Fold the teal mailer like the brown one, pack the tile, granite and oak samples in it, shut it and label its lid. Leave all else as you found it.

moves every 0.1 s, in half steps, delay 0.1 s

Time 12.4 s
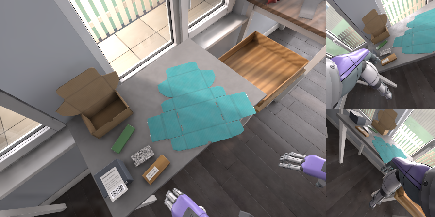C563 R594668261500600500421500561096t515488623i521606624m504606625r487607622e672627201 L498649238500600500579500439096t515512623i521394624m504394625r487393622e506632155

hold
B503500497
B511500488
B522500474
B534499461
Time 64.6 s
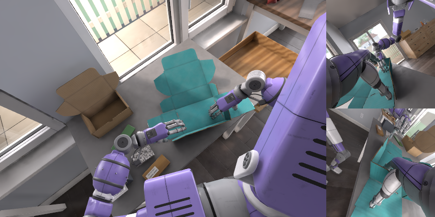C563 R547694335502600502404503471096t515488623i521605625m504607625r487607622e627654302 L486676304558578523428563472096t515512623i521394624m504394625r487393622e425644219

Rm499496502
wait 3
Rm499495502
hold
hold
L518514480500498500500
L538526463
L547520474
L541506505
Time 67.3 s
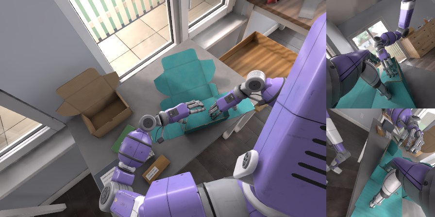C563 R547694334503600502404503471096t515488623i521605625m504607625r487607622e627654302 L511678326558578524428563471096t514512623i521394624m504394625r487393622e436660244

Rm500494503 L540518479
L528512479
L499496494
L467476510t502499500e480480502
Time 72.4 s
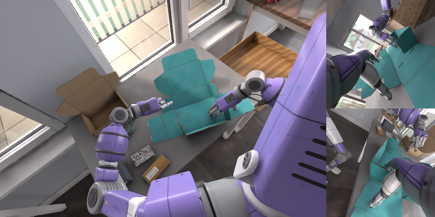C563 R547694334503600502404503471096t515488623i521605625m504605625r487607622e627654302 L471677340529582550409539488072t515512623i516394624m506456575r490460566e428650244

R489522495 L484500498 B500491500
R483522494 L479502496 B500489500
R479522494m499494503 L473502497 B500487500
R477522493 L471502495 B500485500
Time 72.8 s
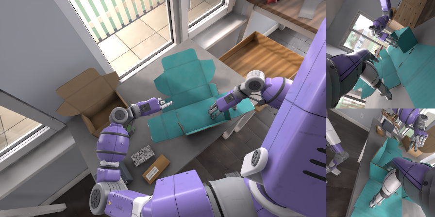C563 R547694334503600502404503471096t515488623i521605625m504605626r487607622e628656305 L471677340529582550409539488072t515512623i516394624m506456575r490460566e432650244

R475524493 L469500496 B500484500
R475524493 L469502496 B500484500
R475524493m499494502 L469502496 B500485500
R477524493 L471502495 B500486500
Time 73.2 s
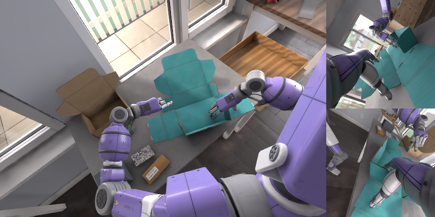C563 R547694334502600502404503471096t515488623i521605625m504606626r487607622e630658308 L471677340529582550409539488072t515512623i516394624m506456575r490460566e438649244

R479522492m499494502 L473500495e493488495 B500486500
R483522494 L477502497e493490495 B500488500
R487522495 L480502498 B500490501
R492522497 L486502500 B500493500
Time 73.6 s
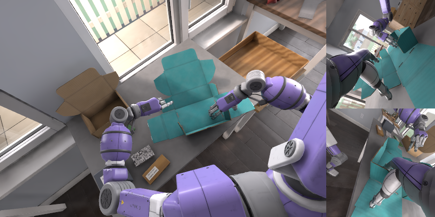C563 R547694334502600502404503471096t515488623i521605625m504607625r487607622e631659310 L471678340528582550409539488072t515512623i516394624m506456575r490460566e441647244

R496522498 L490500499 B500496500
hold
R504522500
hold
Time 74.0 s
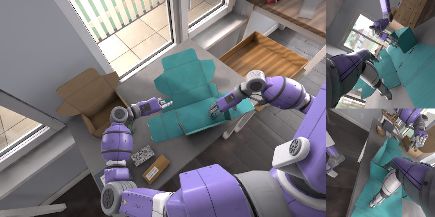C563 R547694334502600502404503471096t515488623i521605625m504607625r487607622e632659310 L471677340529582550409539488072t515512623i516394624m506456575r490460566e442647244

hold
R500500502500500500500
hold
R498502502m500495501
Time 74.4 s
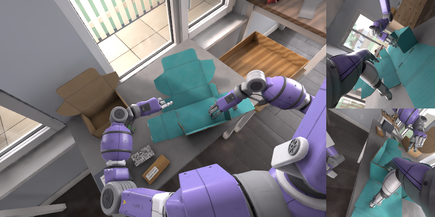C563 R547694335500600502404501470096t515488623i521605625m503603627r487607622e632659310 L471678340529582550409539488072t515512623i516394624m506456575r490460566e442647244

Rm501503499
Rm501504499
Rm501505499
Rm500505499
Rm500505499
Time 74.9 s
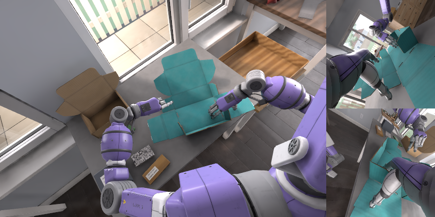C563 R547694335502600502404503471096t515488623i521605625m504604626r487607622e632659310 L471677340528582550409539488072t515512623i516394624m506456575r490460566e442647244

Rm500504499
hold
hold
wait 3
L503506512t500496501i499509501
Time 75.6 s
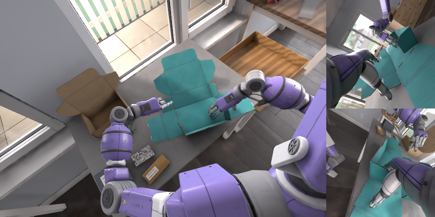C563 R547694335502600502404503471096t515488623i521605625m504608625r487607622e631659310 L471678340529582550409539488072t515512623i516394624m506456575r490460566e442647244

Rm500499500 L505512524t500490502i499515502
L507514529t500488501i500515501
L506514532t500487500i500513500
L505516528t500490500i500511500
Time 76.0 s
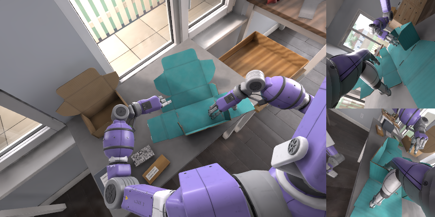C563 R547694335502600502404503471096t515488623i521605625m504608625r487607622e631659310 L472679344529582550409539488055t515503625i515409626m506456575r490460566e444649248

Rm500499501 L505518526t500489500i500505500
Rm500498501 L505522524t500494500i500501500
L505526522t500491500i501510499m500500498r500500499
L500528520t500501500i500502500m500500499r499500500
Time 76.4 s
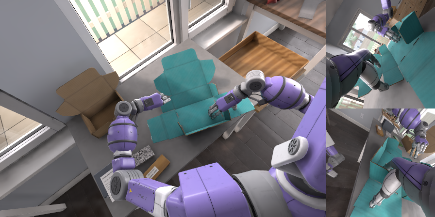C563 R547694335502600502404503471096t515488623i521605625m504607625r487607622e631659310 L473684350529582550409539488037t515489625i515418625m506456575r490460566e448652256

L502528518t500497500i500501500
L516522516m500500501
L530510513i500499500
L530490502t501497500r501500500
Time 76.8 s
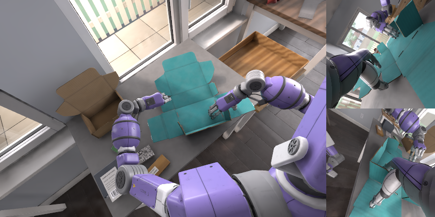C563 R547694335502600502404503471096t515488623i521605625m504605626r487607622e631659310 L475689354529582550409539488034t514488625i515422625m506456574r489460566e450654259

L521472489t502496499
L516462482
L520462480
L524466483t500499500e484486482
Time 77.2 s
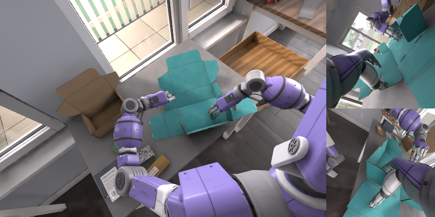C563 R547694335502600502404503471096t515488623i521605625m504605626r487607622e632659310 L480683352528582550409539488031t515485624i515421625m506456574r490460566e448652255

Rm499501500 L530464484t500501501
L539470489500502498500
Rm499502500 L546478495
L554498494
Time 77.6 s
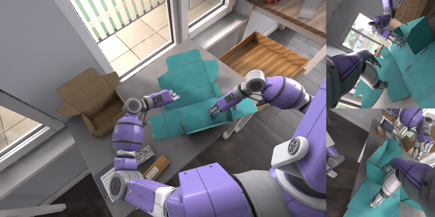C563 R547694335502600502404503470096t515488623i521605625m504605626r487607622e632659310 L487676349529582550409539488032t515485625i515421625m506456574r490460566e446651253

L559514489
L558524497
Rm500502499 L552526512
L541530521
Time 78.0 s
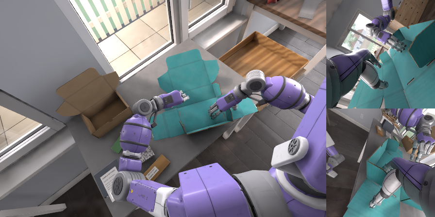C563 R547694335502600502404503471096t515488623i521605625m504606626r487607622e632659310 L498679348529582550409540488032t515485625i515421625m506456574r490460566e449654254

L531532523
L521532522
L512528517
L507518511
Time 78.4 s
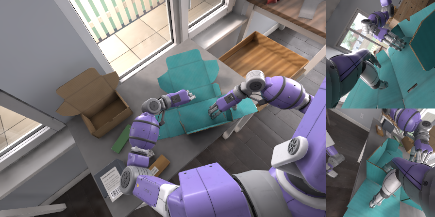C563 R547694335502600502404503471096t515488623i521605625m504607625r487607622e631659310 L504686353529582550409540488032t515485625i515421625m506456574r490460566e454658258

Rm500501501
hold
Rm500500501
hold
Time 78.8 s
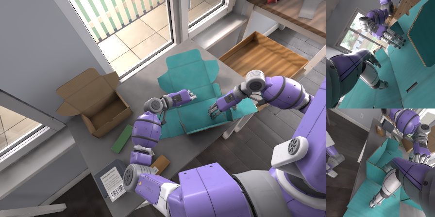C563 R547694335502600502404503471096t515488623i521605625m504607626r487607622e631659310 L505687354529582550409540488032t515485625i515421625m506456574r490460566e454659258

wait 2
L484476488t500505500i500496500e480482488
L469452477t500510500i500490500
L444440472502498502500t500515500i500485500
Rm500499499 L430452470500498500500t500517500i500484500
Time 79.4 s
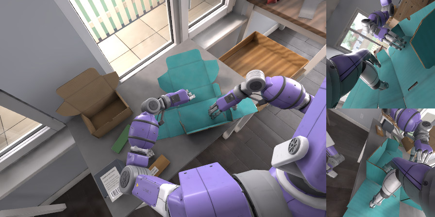C563 R547694335502600502404503471096t515488623i521605625m504607626r487607622e631659310 L501681351529582550409540488042t515492625i515414625m506456574r490460566e449654255

L419460465497496490500t500517498i500484498
L425474461496492480500t500511498
Rm501499500 L430488454493486473500
L438498451491482471500
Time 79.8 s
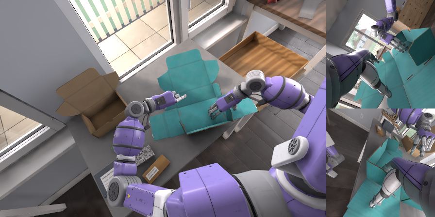C563 R547694335502600502404503471096t515488623i521605625m504607625r487607622e631659310 L485673343533580550413547483071t515511623i515395624m506456574r490460566e444650243

L449502458486482469500e491490445
Rm500499501 L458504469483480472500
L474506485477482477500
L485508496472482481500
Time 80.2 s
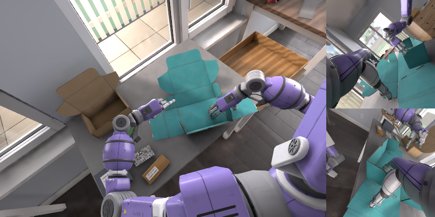C563 R547694335502600502404503471096t515488623i521605625m505606625r487607622e631659310 L475673335543577547428561466072t515512623i515395624m506456574r490460566e443648234

L493506505470482481500
L495506509470482481500
Rm499500500 L495506509470484481500
L495506509468484482500
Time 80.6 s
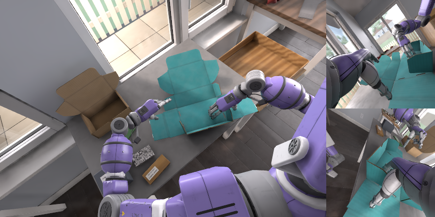C563 R547694335502600502404503470096t515488623i521605625m505606625r487607622e631659310 L474675335548579538440561448072t515512623i515395624m506456574r490460566e442646235

L495508509468482482500
L495508509468482482500e489482507
L495508509470484483500
L495506509470482483500
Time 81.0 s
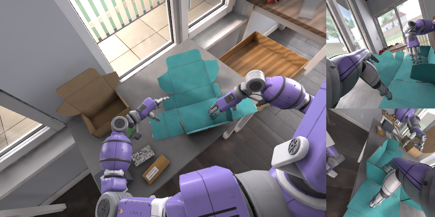C563 R547694335502600502405503470096t515488623i521605625m504606625r487607622e631659310 L473676336555580526455554428072t515512623i515395624m506456574r490460566e440644236

L497506508470482481500
L495508509470484481500
L495508509470484481500
L495508509468482484500
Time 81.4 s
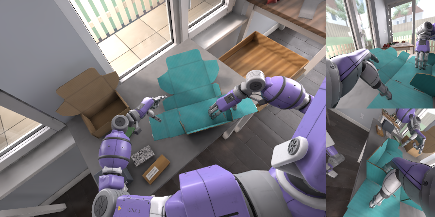C563 R547694335502600502405503470096t515488623i521605625m504606625r487607622e631659310 L473678338563576514473539412072t515512623i515395624m506456574r490460566e439641239

L495508507468482484500
L495508507470482483500
L497508506470482481500
L497508508470482481500
